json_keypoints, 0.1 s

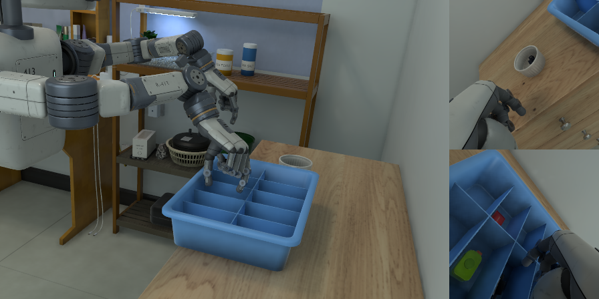R 546 10 79, 1 -22 -98, 100 -1 1, 34, tips 15 13 124, 15 80 125, 6 43 72, -10 40 64, -22 40 58. L 426 334 121, 1 7 -100, -100 -1 -1, 36, tips 15 -12 124, 15 -82 125, 7 -43 75, -9 -40 66, -22 -39 60. Camera 764 -785 460, -26 90 -35, 95 30 9
{"right": {"points": [545.1, 36.2, 195.9, 519.5, 9.9, 78.5, 573.3, 9.3, 79.2], "thumb": [14.6, 12.6, 124.5], "index": [15.2, 79.6, 125.4], "middle": [6.2, 43.2, 72.1], "ring": [-9.8, 40.0, 63.7], "little": [-21.6, 39.5, 57.9]}, "left": {"points": [425.1, 325.2, 240.3, 398.4, 333.9, 120.4, 454.2, 334.4, 121.0], "thumb": [14.8, -11.7, 124.2], "index": [15.1, -81.9, 125.4], "middle": [6.5, -43.2, 74.5], "ring": [-9.5, -39.8, 65.8], "little": [-21.6, -39.1, 59.9]}}

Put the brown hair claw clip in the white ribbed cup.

{"right": {"points": [542.2, 26.2, 243.8, 517.3, 0.3, 126.1, 571.0, 0.3, 127.1], "thumb": [14.7, 12.8, 124.5], "index": [15.3, 79.8, 125.5], "middle": [6.2, 43.3, 73.3], "ring": [-9.8, 40.0, 64.9], "little": [-21.4, 39.5, 58.3]}, "left": {"points": [430.6, 310.8, 240.3, 403.9, 319.6, 120.3, 459.5, 320.1, 120.9], "thumb": [15.6, -12.0, 124.2], "index": [15.2, -82.0, 125.4], "middle": [6.6, -43.2, 73.8], "ring": [-9.5, -39.8, 65.7], "little": [-21.5, -39.1, 59.9]}}
